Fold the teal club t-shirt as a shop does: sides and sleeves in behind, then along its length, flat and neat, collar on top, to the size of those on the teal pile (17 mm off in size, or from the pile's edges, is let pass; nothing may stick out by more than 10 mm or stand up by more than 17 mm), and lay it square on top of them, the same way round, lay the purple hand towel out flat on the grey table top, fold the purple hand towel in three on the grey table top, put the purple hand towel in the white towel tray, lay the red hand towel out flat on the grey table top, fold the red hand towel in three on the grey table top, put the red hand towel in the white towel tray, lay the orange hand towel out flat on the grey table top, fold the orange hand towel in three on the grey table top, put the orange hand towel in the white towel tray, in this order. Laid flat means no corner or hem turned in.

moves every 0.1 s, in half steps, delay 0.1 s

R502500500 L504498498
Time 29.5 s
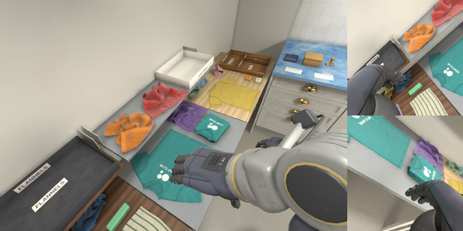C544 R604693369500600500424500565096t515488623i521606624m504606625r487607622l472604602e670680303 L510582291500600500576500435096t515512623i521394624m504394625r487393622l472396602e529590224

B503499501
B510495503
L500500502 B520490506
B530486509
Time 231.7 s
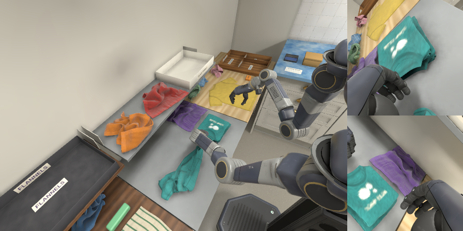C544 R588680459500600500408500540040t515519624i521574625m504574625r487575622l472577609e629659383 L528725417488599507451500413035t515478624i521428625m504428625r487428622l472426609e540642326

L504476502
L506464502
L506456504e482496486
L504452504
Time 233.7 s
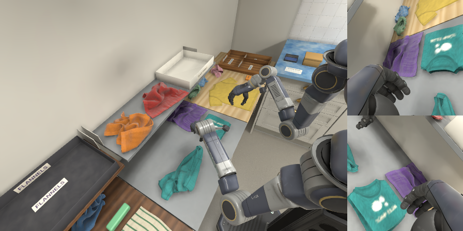C544 R582670446500600500402500520040t515519624i521574625m504574625r487575622l472577609e629660383 L520680395494600502507502400035t515478624i521428625m504428625r487428622l472426609e541652297

R484472466500492500500 L478458438498478496500
R484470464500492500500 L476458434498478496500
R484470462500494500500 L474458430500480498500
R484470460500494500500 L472458426500480498500
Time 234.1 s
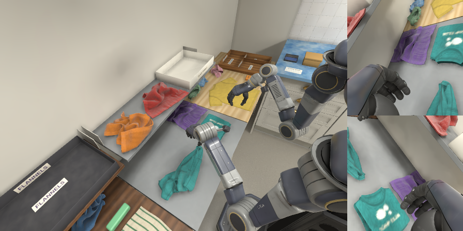C544 R578663438500600501401500514040t515519624i521574625m504574625r487575622l472577609e629660383 L514671380496600501523502403035t515478624i521428625m504428625r487428622l472426609e547655291

R484468458500492500500 L472456424498480496500
R482466458500492502500 L470456420498480496500
R480466458498492502500 L468456416498480496500
R480464456498492500500 L466456414500478496500
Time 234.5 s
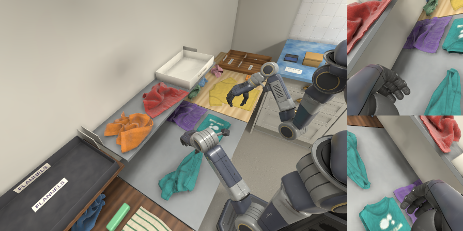C544 R574657430500600500400500509040t515519624i521574625m504574625r487575622l472577609e628659385 L508663365499600500537501407035t515478624i521428625m504428625r487428622l472426609e551656288

R482468460500494500500 L472462424500482498500
R490482476500496500500 L486478456498490500500
L496492486
hold
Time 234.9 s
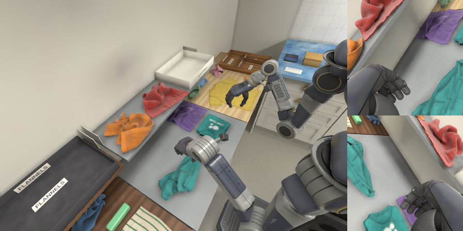C544 R571653424500600500400500506040t515519624i521574625m504574625r487575622l472577609e627659387 L504657354499600500545501411035t515478624i521428625m504428625r487428622l472426609e552656286

hold
hold
hold
L504500500
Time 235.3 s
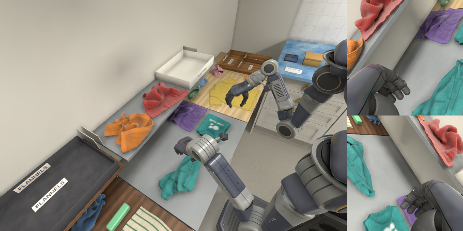C544 R571653425500600500400500506040t515519624i521574625m504574625r487575622l472577609e627659387 L504657355499600500545500411035t515478624i521428625m504428625r487428622l472426609e552656286

hold
hold
hold
R502504500 L502504500e494502496
R502514498e502514500 L502514498e494512494
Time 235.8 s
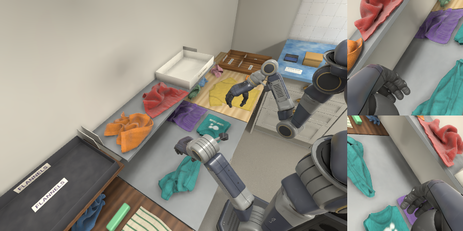C544 R571653425500600500400500506040t515519624i521574625m504574625r487575622l472577609e627660386 L504658355499600500545500411035t515478624i521428625m504428625r487428622l472426609e551657286

R502528498e502528502 L500528498e496528498
R502540498e500538500 L502540498e500540502
R502550500e502544494 L502550500e506544500
R502550500e506542492 L502550500e508544500
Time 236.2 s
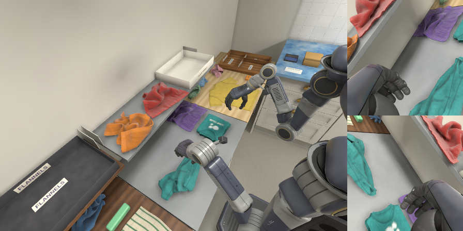C544 R571660425500600500400500506040t515519624i521574625m504574625r487575622l472577609e627667385 L504665355499600500545500411035t515478624i521428625m504428625r487428622l472426609e552664285

R502544498e504540496 L502544498e504542500
R502540498e500540500 L502538498e498540500
R502538498e498540502 L502538498e496540500
R502538498e498540502 L502538498e496540500
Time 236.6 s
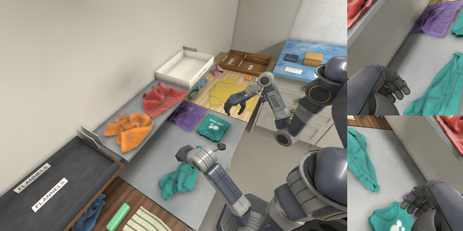C544 R571671425500600500400500506040t515519624i521574625m504574625r487575622l472577609e628676385 L504675355499600500545500411035t515478624i521428625m504428625r487428622l472426609e553674285

R502536498e498540504 L500536498e496540502
R502536500e498540504 L500536498e496540502
R502540500e498540500 L502540500e498540500
R502540498e500540500 L502540500e498540500
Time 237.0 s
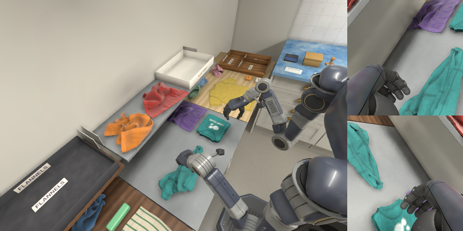C544 R572679425500600500400500506040t515519624i521574625m504574625r487575622l472577609e628685385 L504684355499600500545500411035t515478624i521428625m504428625r487428622l472426609e553683286

R500536498e498540504 L502536498e496540500
R500526500e492538512 L502528498e486536500
R502514500e492526512 L502514498e486522500
hold
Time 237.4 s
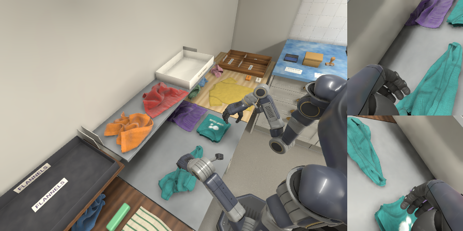C544 R571687425500600500400500506040t515519624i521574625m504574625r487575622l472577609e627693387 L504692355499600500545500411035t515478624i521428625m504428625r487428622l472426609e551690285

hold
hold
hold
R496502496500498500500
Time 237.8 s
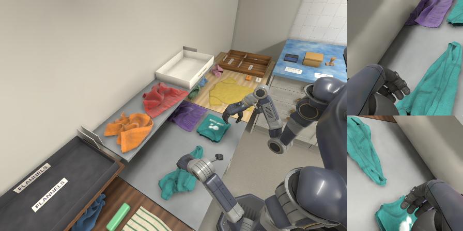C544 R572687425500600500400500506040t515519624i521574625m504574625r487575622l472577609e627693387 L504691355499600500545500411035t515478624i521428625m504428625r487428622l472426609e551690285

R472514482500488500500
R448524466500478500500
R440528460500474500500
R440528460500474500500
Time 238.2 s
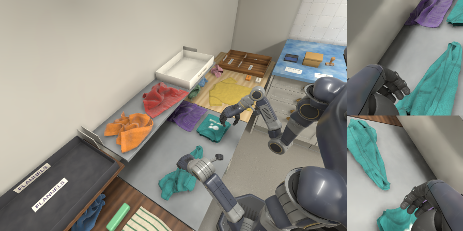C544 R564690420500600500400500494040t515519624i521574625m504574625r487575622l472577609e626693387 L504691355499600500545500411035t515478624i521428625m504428625r487428622l472426609e551690285

R442528462500474502500
R446528466500472502500
R448528468500472500500
R450528468500474500500
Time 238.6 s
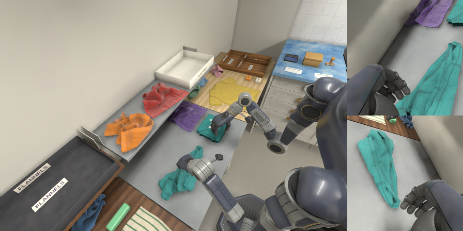C544 R549698411501600500404501471040t515519624i521574625m504574625r487575622l472577609e623693389 L504691355499600500545500411035t515478624i521428625m504428625r487428622l472426609e551690285

R452526468500474502500
R456526470500472502500
R458526472500472502500
R460526474500474502500
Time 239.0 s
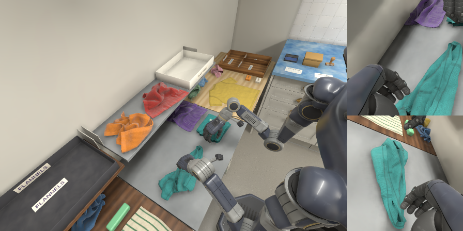C544 R540703405501600500411501454040t515519624i521574625m504574625r487575622l472577609e619691392 L504691355499600500545500411035t515478624i521428625m504428625r487428622l472426609e551690285

R464524474500474502500
R468524478500474500500
R470524478500474500500
R472524480500474502500
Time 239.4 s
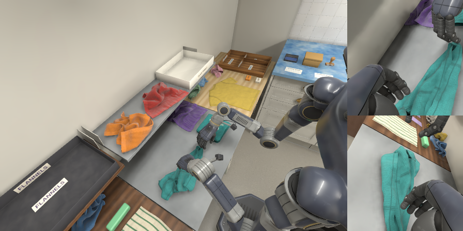C544 R532709400501600500422501437040t515519624i521574625m504574625r487575622l472577609e613690395 L504691355499600500545500411035t515478624i521428625m504428625r487428622l472426609e551690285

R478524482500472502500
R482524484500472500500
R484524488500474500500
R486524488500476500500
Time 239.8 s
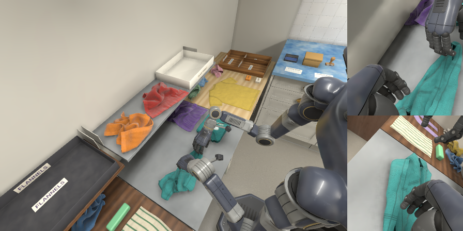C544 R526714396501600500437500422040t515519624i521574625m504574625r487575622l472577609e608687398 L504692355499600500545500411035t515478624i521428625m504428625r487428622l472426609e551690285

R490522488500484500500
R492522490
R494522492500500502500
R494522492
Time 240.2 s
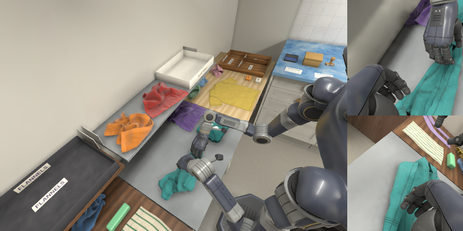C544 R524720394501600500445500416040t515519624i521574625m504574625r487575622l472577609e606686399 L504692355499600500545500411035t515478624i521428625m504428625r487428622l472426609e551690285

R494522492
R496522494
R498520496
R498520496
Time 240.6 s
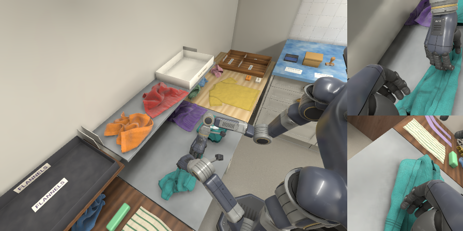C544 R522725393500600500445500417040t515519624i521574625m504574625r487575622l472577609e606687398 L504692355499600500545500411035t515478624i521428625m504428625r487428622l472426609e551690285

R500520498
R502518500
R502518500
R502518500
